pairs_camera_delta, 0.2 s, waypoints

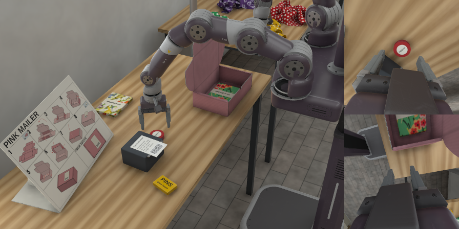R 372 -283 1897, -9 91 41, -85 -28 44, 45. L -64 38 1634, 5 81 59, 100 -8 2, 90. Base. Camera 1076, -5 -80 -60

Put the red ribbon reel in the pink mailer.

R: position x=-1 y=+1 z=+0 rotation rx=+0.4 ry=+0.2 rz=-0.4 | L: position x=+2 y=+37 z=+29 rotation rx=+0.2 ry=+0.2 rz=+0.6 grip=-6 | base forward=+0 left=+0 turn_left=+0.0
